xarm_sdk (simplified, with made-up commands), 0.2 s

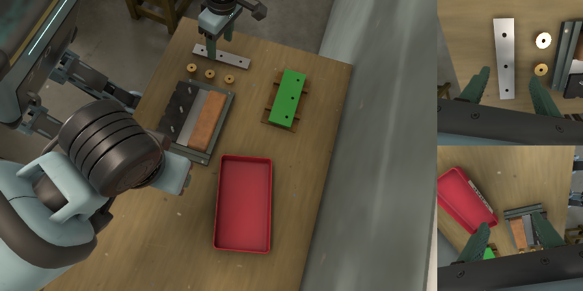R 470 -192 193, 1 15 -99, -100 0 -1, 66. L 436 183 57, -1 -6 -100, -25 -97 6, 62. Base. Camera 597 -279 663, -12 32 -94, 94 33 0
right.set_servo_cartesian([470.4, -192.4, 192.7, -179.7, 8.8, -90.1])
right.set_gripper_position(513)
left.set_servo_cartesian([436.1, 182.8, 57.0, 176.5, -0.5, -14.7])
left.set_gripper_position(476)
base.move(0.0, 0.0, 0.0)

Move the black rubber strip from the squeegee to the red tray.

right.set_servo_cartesian([445.8, -144.5, 188.6, -179.5, 12.5, -90.1])
left.set_servo_cartesian([427.8, 153.8, 86.9, 173.4, -4.3, -35.0])
left.set_gripper_position(513)
base.move(-0.1, 0.1, 0.0)
